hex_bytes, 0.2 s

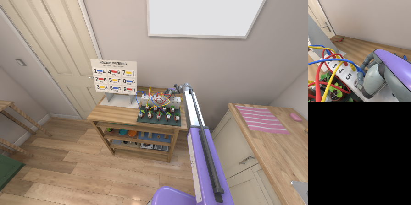R 98 644 785, -69 68 -25, -23 13 97, 0, tips 17 40 102, 18 62 105, 7 33 70, -8 29 63, -17 31 56. Base. Head 18 43. Camera 1686, 0 68 73, 100 0 0

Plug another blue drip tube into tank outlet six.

7DC8017E3800800800FFF7FE80B80480A7DB7D9800800800800800800800800800800800800800800
